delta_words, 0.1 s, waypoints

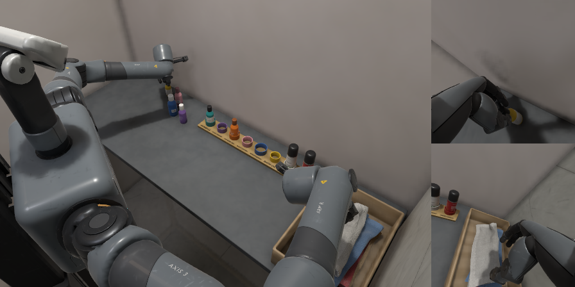R 246 726 435, 0 100 -2, 93 1 36, 58, tips 17 9 124, 27 84 125, 6 84 125, -16 84 121. L -255 853 1221, -1 100 -1, 35 -1 -94, 16, tips 17 -30 123, 25 -62 125, 6 -63 125, -14 -59 121. Base. Camera 933, -3 72 69, 100 4 0

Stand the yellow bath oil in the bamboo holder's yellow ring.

R right 1 down 1 away 1 open 1t500501500i500500500m500500500r500500500 L right 0 close 9t500497500i499507500m500507500r501508499 B500500500
